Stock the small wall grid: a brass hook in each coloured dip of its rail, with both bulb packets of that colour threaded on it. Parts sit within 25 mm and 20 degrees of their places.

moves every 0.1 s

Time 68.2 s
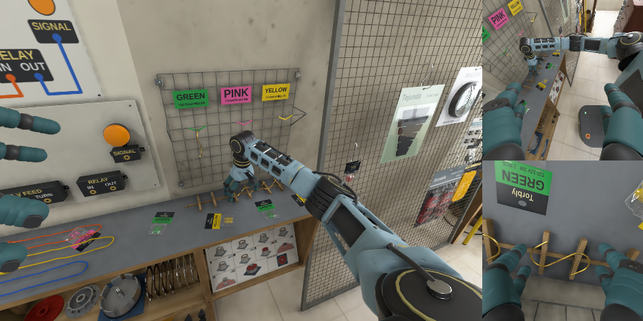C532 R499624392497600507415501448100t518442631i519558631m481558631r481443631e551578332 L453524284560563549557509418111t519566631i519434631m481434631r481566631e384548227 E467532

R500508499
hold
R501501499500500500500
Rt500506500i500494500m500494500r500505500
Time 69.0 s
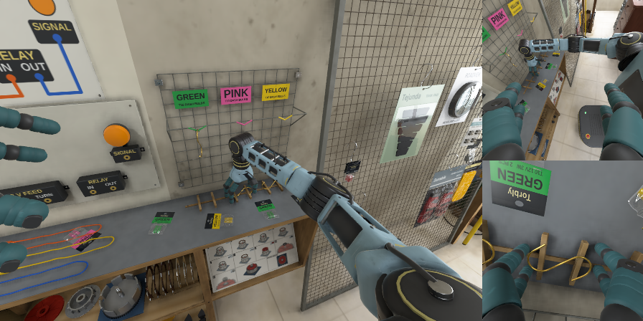C532 R499626392499600503415500448089t518447632i519552632m481554631r481447632e549578332 L453524284561563549556509418111t519566631i519434631m481434631r481566631e384548227 E467532

hold
Rt500502500i500497500m500494500r500503500
Rt500503500i500497500r500503500
Ri500497500m500494500r500503500
Rt500503500i500497500m500494501r500503500
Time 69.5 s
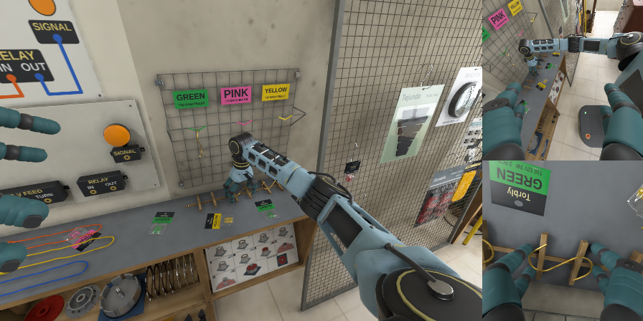C532 R499627393498600503415500448080t518451631i519547632m481551631r481452632e549578332 L453524284561563549556509418111t519566631i519434631m481434631r481566631e384548227 E467532

Rt500503500i500497500m500493501r500504500
Ri500497500
Rt500503500
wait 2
R501494497505500501500
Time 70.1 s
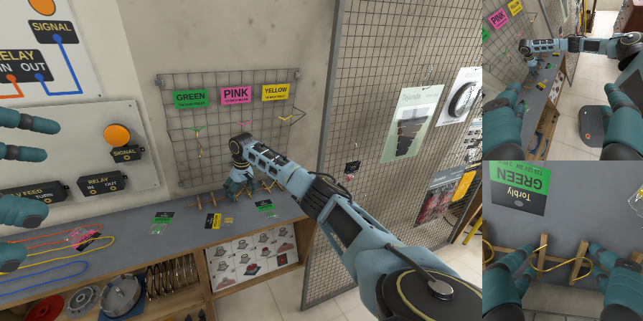C532 R499626393498600503415500448076t518452631i519544632m481551631r481453632e549578332 L453524284561563549556509418111t519566631i519434631m481434631r481566631e384548227 E467532

R502488495510500503500
R503477488515501510500m500493500r500503500
R504467482516501517500
R502456477508501528500
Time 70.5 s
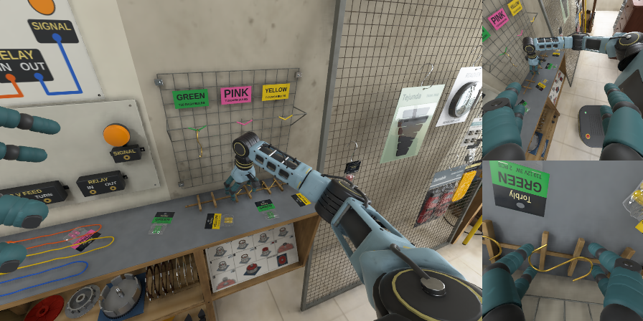C532 R499621390490598517414500449076t518452631i519544632m481550631r481453632e560580330 L453524284561563549556509418111t519566631i519434631m481434631r481566631e384548227 E467532

R499448476497501536500
R498443477488500541500
R499441478484499544500e539492484
R503440478484498545500e540493480
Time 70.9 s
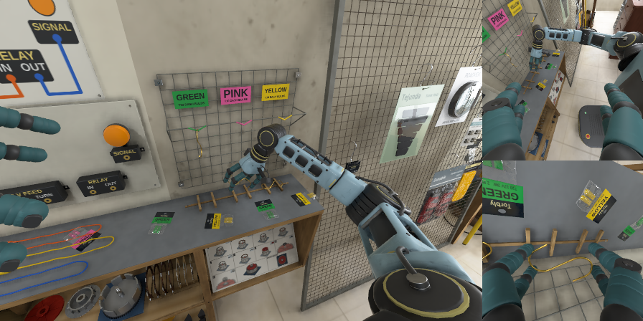C532 R498605383452587511421463451076t518452631i519544632m481550631r481453632e576579325 L453523284561563549556509418111t519566631i519434631m481434631r481566631e384548227 E467532

R507440478486498547500
R513440477489498547500
R517440476492498548500
R519440477494499548500e532511465
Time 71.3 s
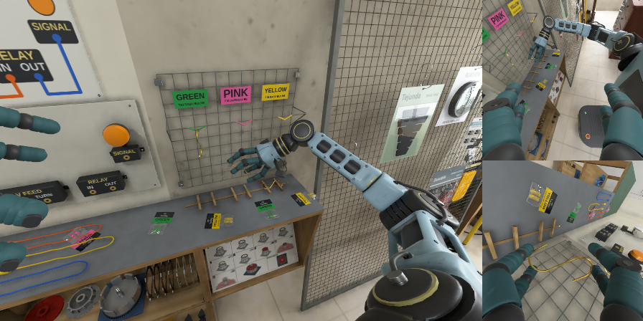C532 R500586375416554500451424457076t518452631i519544632m481550631r481453632e590576316 L453523284561563549556509418111t519566631i519434631m481434631r481566631e384548227 E467532

R520440479496499548500e517532467
R520441485496500544500e502543475
R518443493497500538500e492540485
R512453501498500528500
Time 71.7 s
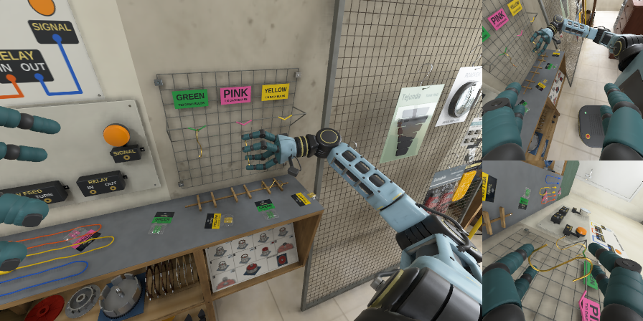C532 R505566370400509498492408461076t518452631i519544632m481550631r481453632e594586307 L453523285561563549556509418111t519566631i519434631m481434631r481566631e384548227 E467532

R505464506499500518500
R501478506
hold
R500495501500500502500
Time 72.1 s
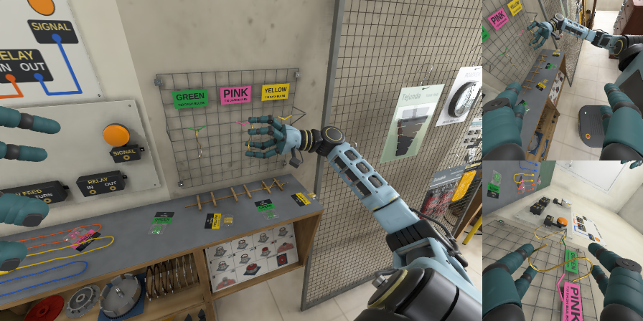C532 R506557372400494498506408461076t518452631i519544632m481550631r481453632e591588308 L453523285561563549556509418111t519566631i519434631m481434631r481566631e384548227 E467532

hold
hold
hold
R499499501
R498499505
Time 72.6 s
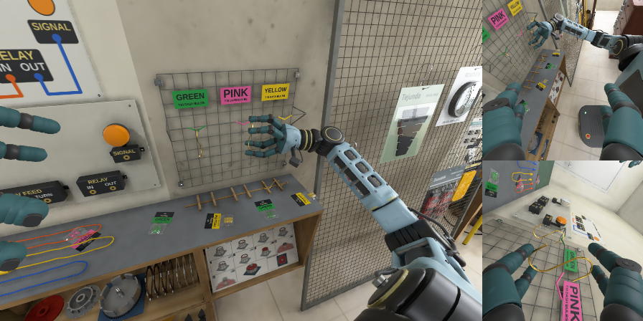C532 R506556372400493498507408461076t518452631i519544632m481550631r481453632e590589309 L453523285561563549556509418111t519566631i519434631m481434631r481566631e384548227 E467532

R496499511
R494499516
R492500521501501500500
R492500523
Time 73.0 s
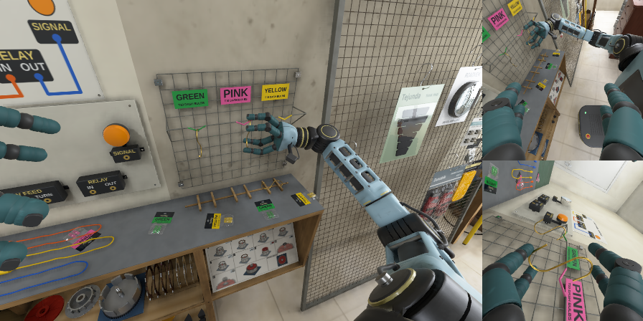C532 R504556377400493498507408461076t518452631i519544632m481550631r481453632e587587312 L453523285560563549556509418111t519566631i519434631m481434631r481566631e384548227 E467532

R492503522
R493505519500501500500
R494508515
R495511511
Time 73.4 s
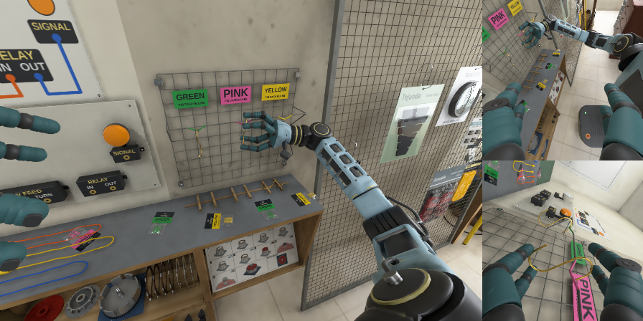C532 R502558384400493498507408461076t518452631i519544632m481550631r481453632e582587317 L453523285560563549557509418111t519566631i519434631m481434631r481566631e384548227 E467532

R497511507
R498511504
R499509501
R499508500
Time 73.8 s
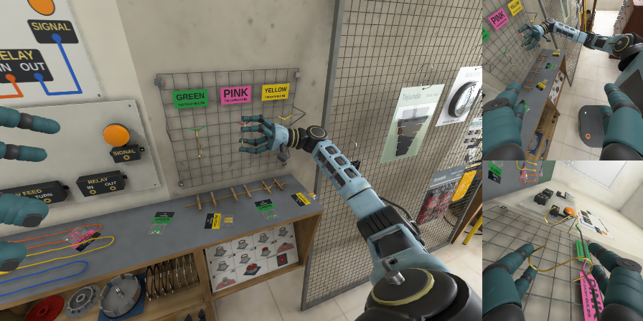C532 R501562387400493499507408461076t518452631i519544632m481550631r481453632e580588318 L453523284560563549556509418111t519566631i519434631m481434631r481566631e384548227 E467532

hold
hold
hold
hold
hold
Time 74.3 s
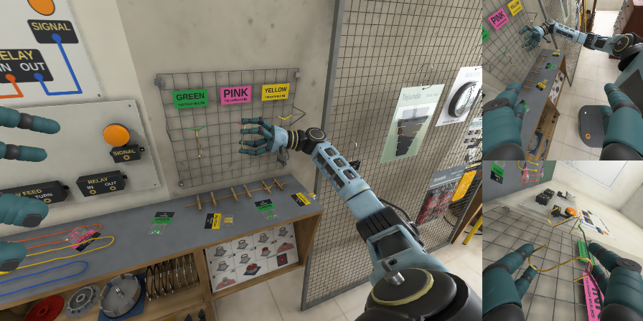C532 R501563387400493499507408461076t519452631i519544632m481551631r481453632e580589318 L453523285561563549556509418111t519566631i519434631m481434631r481566631e384548227 E467532

Rt500501500m500497501r500501500
Rt500499500m500499500r500499500
Rt500498500i500502500m500502500r500498500
Rt500496500i500505500m500504500r500496500
Rt500490500i500512500m500510500r500490500
Ri500512500m500508500r500490500
Rt500494500i500509499m500504500
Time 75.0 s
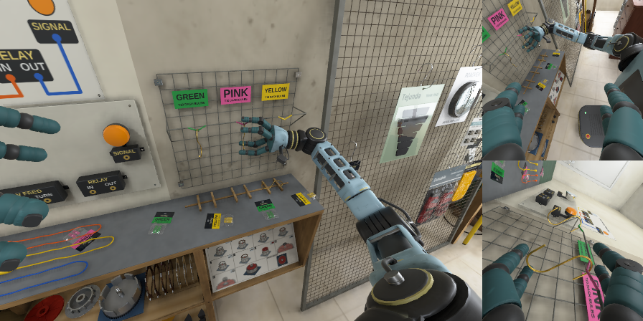C532 R501563387400493499507408461094t519443631i519553632m481558631r481445632e580589318 L453523285561563549556509418111t519566631i519434631m481434631r481566631e384548227 E467532

Rt500499500i500505499r500497499
Rm500499500
hold
hold
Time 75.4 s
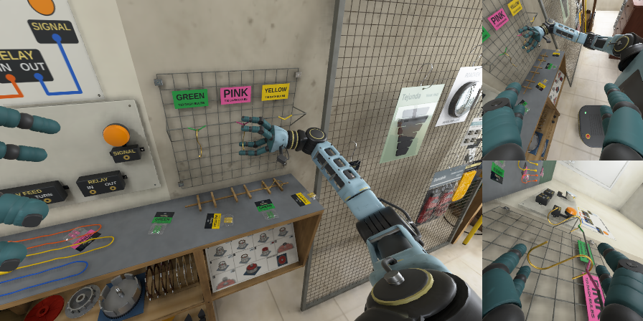C532 R501563387400493499507408461099t519442631i519557631m481559631r481442631e580589318 L453523285561563549556509418111t519566631i519434631m481434631r481566631e384548227 E467532

hold
hold
R508500494t500501500m500499500
R518501490
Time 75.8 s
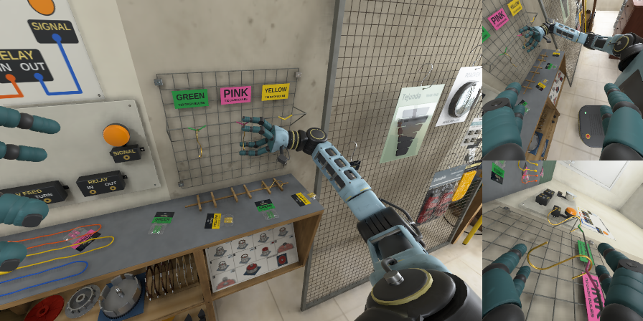C532 R502563386400493499507408461099t519442631i519557631m481558631r481442631e580589317 L453523284561563549556509418111t519566631i519434631m481434631r481566631e384548227 E467532

R532505483501501497500
R541509480503502492500e534491477
R543520491506503481500e534478482
R540531506509505469500e527465494
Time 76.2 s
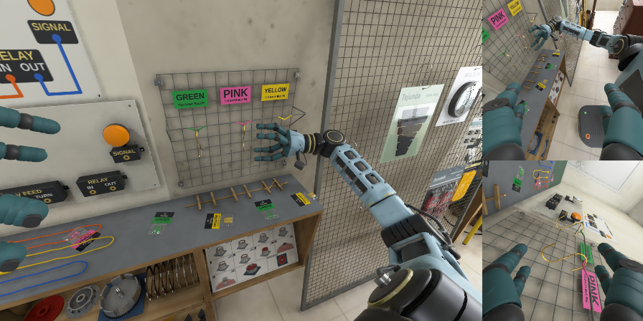C532 R513567382400500502499409459099t519443631i519557631m481557631r481442631e589587311 L453523284561563549556509418111t519566631i519434631m481434631r481566631e384548227 E467532

R533539521511506461500e518457504
R529543528512507457500
R526544527513508456500
R526544523514508455500
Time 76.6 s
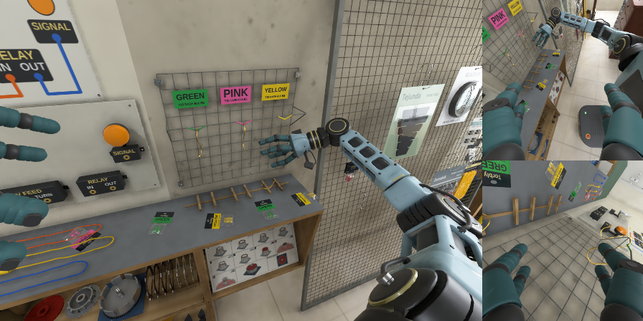C532 R524583391413547512454428449099t519443631i519558631m481557631r481442631e594574312 L453523285561563549556509418111t519566631i519434631m481434631r481566631e384548227 E467532

R524544515514508455500
R521545508514508455500
R518547500513508454500
R514548496513507455500
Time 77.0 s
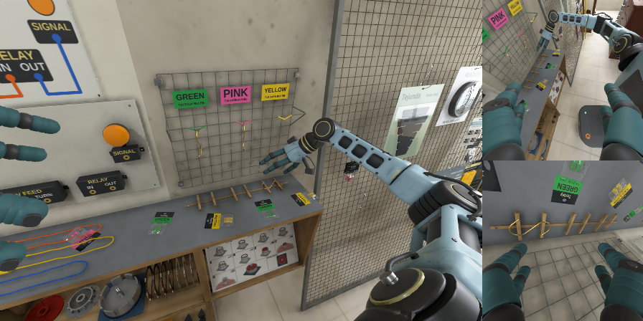C532 R530597395441577526425461446099t519443631i519558631m481557631r481442631e596567312 L453523285560563549556509418111t519566631i519434631m481434631r481566631e384548227 E467532

R511547498510505458500
R507544504507504462500
R501535511502503471500
R496526515498502480500
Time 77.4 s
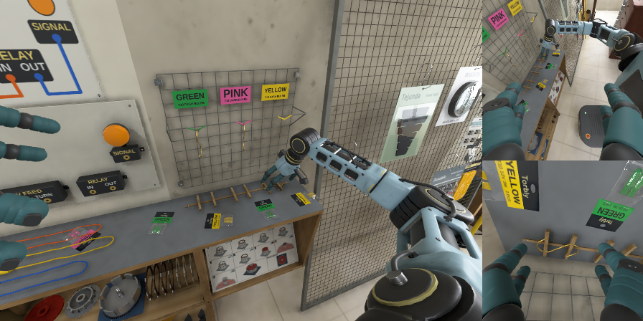C532 R535613397482592535415503448099t519443631i519558631m481557631r481442631e591573316 L453523285560563549556509418111t519566631i519434631m481434631r481566631e384548227 E467532

R494515512497501489500
hold
hold
hold
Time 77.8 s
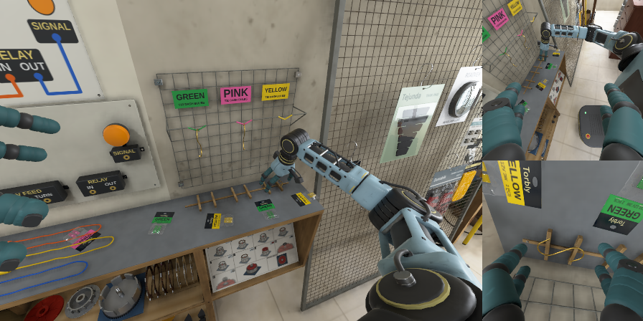C532 R534616399488594532415507448099t519443631i519558631m481557631r481442631e584578320 L453523284560563549556509418111t519566631i519434631m481434631r481566631e384548227 E467532

hold
hold
hold
R499502502496501498500
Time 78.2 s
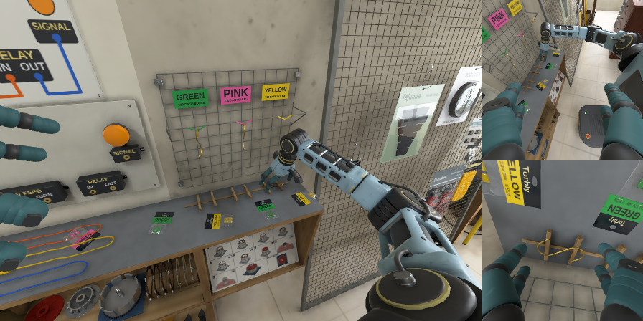C532 R533616399488594532415507448099t519443631i519558631m481557631r481442631e584578320 L453523285561563549556509418111t519566631i519434631m481434631r481566631e384548227 E467532

R498506506491501496500
R496512510485501494500
R494515513481500493500
R494517511481500493500
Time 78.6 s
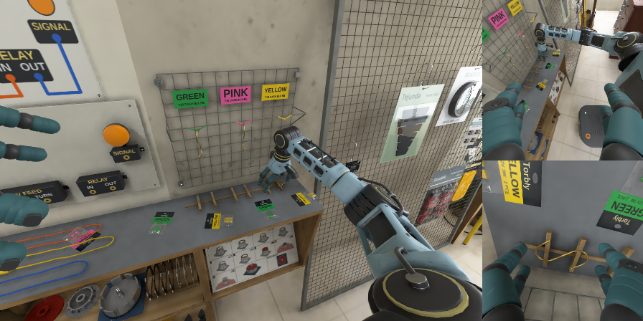C532 R533621403494598516415503448099t519443631i519558631m481557631r481442631e573580325 L453523285560563549557509418111t519566631i519434631m481434631r481566631e384548227 E467532

R495516507484500494500
R496514503489500495500
R498512500494500497500
hold
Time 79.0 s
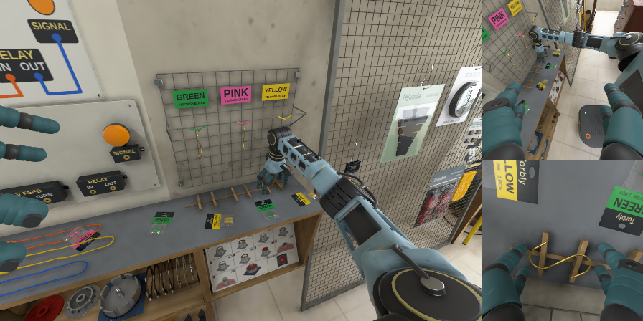C532 R532626404499600504415501448099t519443631i519558631m481557631r481442631e560578330 L453523284560563549556509418111t519566631i519434631m481434631r481566631e384548227 E467532

hold
hold
Rt500506500i500495500m500494500r500507500
Rt500510500i500489500r500511500
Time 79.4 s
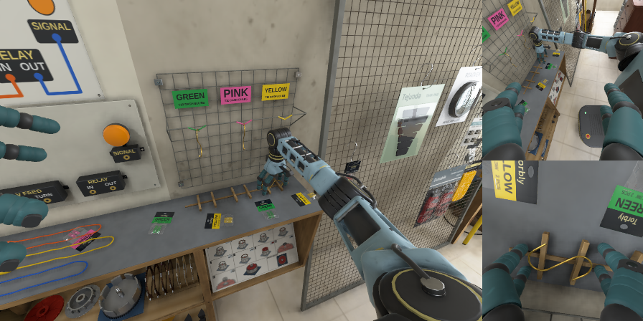C532 R532626404499600503415501448094t519446631i519556631m481555631r481445631e560578330 L453523284561563549556509418111t519566631i519434631m481434631r481566631e384548227 E467532

Rt500505500i500490500r500506500
Rt500505500i500496500m500494500r500506500
Rt500501500m500498500r500502500
Rt500504500i500496500m500494501r500507501
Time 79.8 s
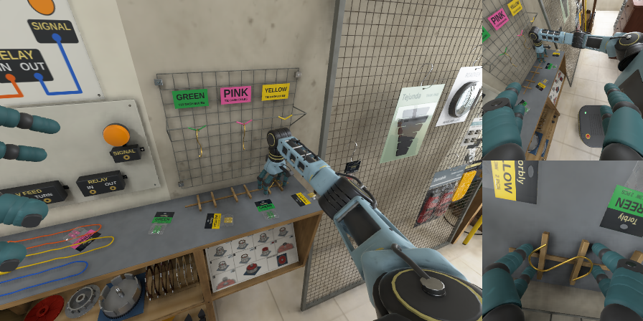C532 R532626404499600504415501448082t519451631i519549631m481551631r481451631e560578330 L453523284561563549556509418111t519566631i519434631m481434631r481566631e384548227 E467532

hold
Rt500504500i500495500m500493501
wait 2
Rm500494501r500503500
Ri500501500m500495500r500502500
Rt500501500m500496500r500501500
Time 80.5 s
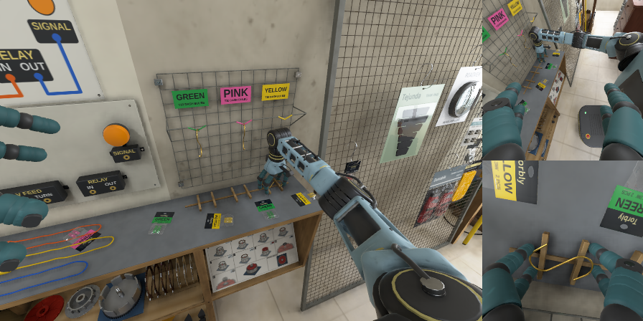C532 R532626404499600504415501448075t519453631i519544631m481551631r481454631e560578330 L453523284561563549556509418111t519566631i519434631m481434631r481566631e384548227 E467532

R500497498502500501500i500503500m500497500
R501491496507500502500r500501500
R503483491512500507500r500501500
R507474485516501513500i500500501m500495501
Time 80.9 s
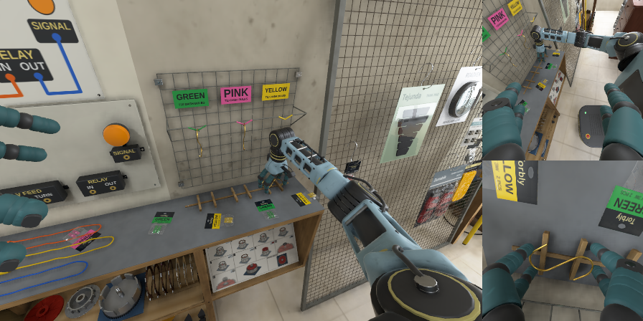C532 R532624403497600509415502448078t519453631i519547631m481551631r481453631e565579328 L453523284561563549556509418111t519566631i519434631m481434631r481566631e384548227 E467532

R510464479514501523500t500503500i500498500m500493501r500503500
R512453474508500533500i500497500m500492501
R512445473501499540500r500504500
R511441473496498544500m500495501r500503500e550473468
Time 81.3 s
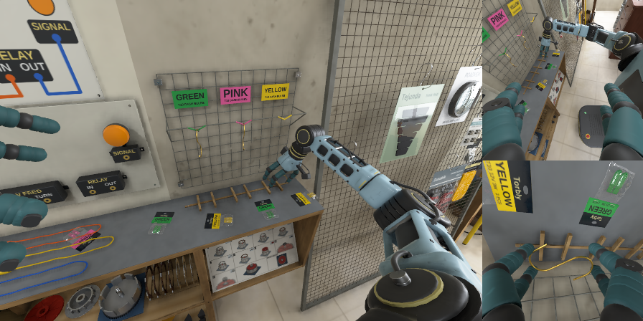C532 R535610396463590520417477448075t519453631i519544632m481550631r481454631e586577318 L453523284561563549556509418111t519566631i519434631m481434631r481566631e383548227 E467532

R510439475493497546500t499502501i500501500m500496501r500501500e538477472
R509438477492496547500t499501501i500502500e524493478
R510438478491496547500i500503500m500497500e510513484
R511440478490495547500t500502500i500501500m500494500r500502500e500527489
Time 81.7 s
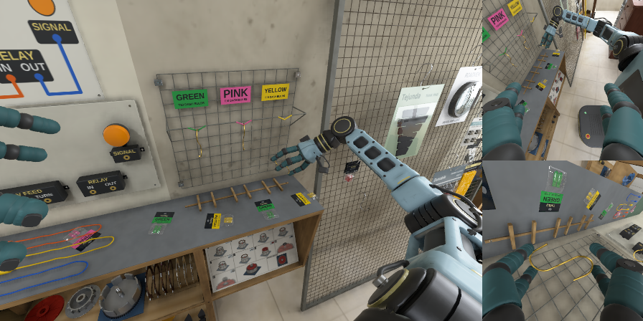C532 R537590389423562512441437450077t518452631i519546632m481551631r481454631e596573310 L453523285561563549556509418111t519566631i519434631m481434631r481566631e383549227 E467532

R512441478490495547500t500503500i500498500m500493500r500503500e494532493
R511440479490495547500m500492501e491530497
R509440483490494545500m500494501
R506441488491494541500
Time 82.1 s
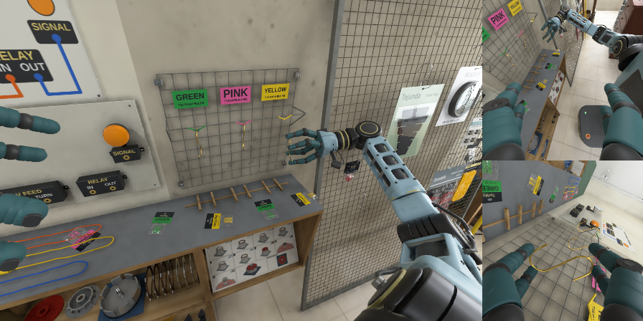C532 R539570383402519503482412456075t519453631i519544632m481551631r481454631e594583308 L453523285561563549556509418111t519566631i519434631m481434631r481566631e383548227 E467532

R503448495493495533500
R500459501495497523500r500502500
R498472504497498514500t500502500i500501500m500495500
Rr500501500
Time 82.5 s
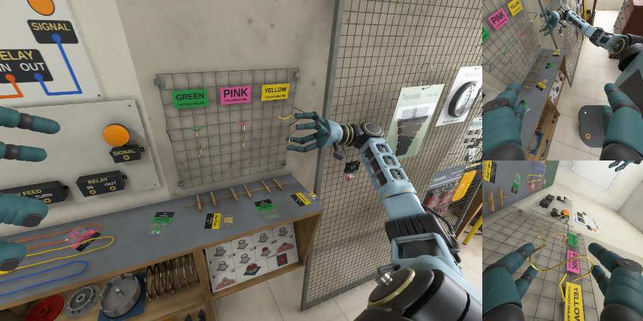C532 R539557383400494498506408461075t519453631i519544632m481551631r481454631e590585311 L453523285560563549556509418111t519566631i519434631m481434631r481566631e384548227 E467532

hold
R500497499t500501500i500502500m500496501
hold
Ri500502500m500497501r501500500
Rt499502500i500499500m500493501r500502500
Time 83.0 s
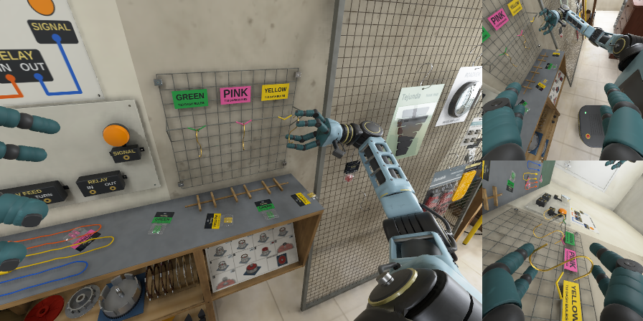C532 R539556384400493498507408462077t519453631i519546632m481551631r481454631e589585312 L453523285560563549556509418111t519566631i519434631m481434631r481566631e383548227 E467532

R498499501t499503500i500498500r500503500
R497499505m501492500
R495499511m501494500
R494499517m501495500r500502500
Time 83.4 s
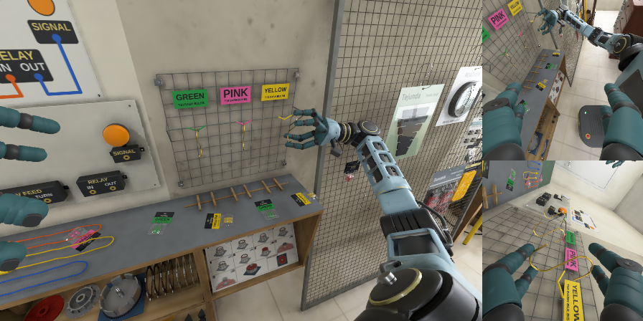C532 R538556386400492498508408462075t518453631i519544632m481551631r481454631e588584314 L453523285560563549556509418111t519566631i519434631m481434631r481566631e383548227 E467532

R493500521499501499500t500502501i500501500m501496501r500501501
R492501523t500501501i500502500m500496501
R492502522t500501500i500503500m500497501r501500500
R492504520t500502500i500501500m500494501r500502500
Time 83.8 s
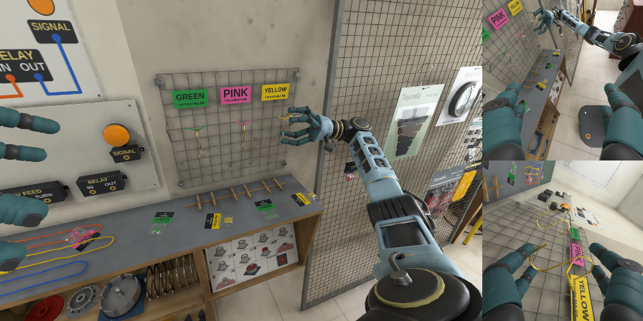C532 R536557393400493498507408462077t519453631i519546632m481551631r481453631e583580320 L453523285560563549557509418111t519566631i519434631m481434631r481566631e384548227 E467532

R493507516t500503500i500498500m500493501r500503500
R495510512m500492500
R497512507
R498511503m501494500
